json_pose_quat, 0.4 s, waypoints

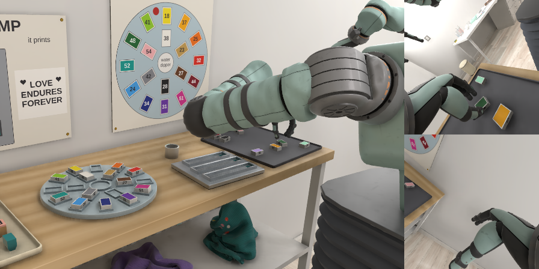R 506 -269 1009, 0 0 -100, 100 0 0, 81, tips 13 -10 103, 18 89 104, 3 90 105. L 469 -31 839, -1 -4 -100, 12 99 -4, 25, tips 13 -21 104, 18 -58 106, 3 -59 105. Base. Camera -345 805 1199, 79 -53 -31, -55 -84 5
{"right": {"position": [0.506, -0.269, 1.009], "rotation": [0.002, -0.707, -0.707, 0.000], "gripper": 0.081, "thumb": [0.013, -0.010, 0.103], "index": [0.018, 0.089, 0.104], "middle": [0.003, 0.090, 0.105]}, "left": {"position": [0.469, -0.031, 0.839], "rotation": [0.002, -0.063, -0.998, 0.021], "gripper": 0.025, "thumb": [0.013, -0.021, 0.104], "index": [0.018, -0.058, 0.106], "middle": [0.003, -0.059, 0.105]}, "base": [0.000, 0.000, 0.000]}

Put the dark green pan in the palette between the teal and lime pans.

{"right": {"rotation": [0.001, -0.707, -0.707, 0.000]}, "left": {"position": [0.469, -0.031, 0.821], "rotation": [-0.001, -0.059, -0.998, 0.022], "gripper": 0.020, "thumb": [0.013, -0.024, 0.104], "index": [0.018, -0.054, 0.106], "middle": [0.003, -0.056, 0.105]}, "base": [0.000, 0.000, -0.001]}
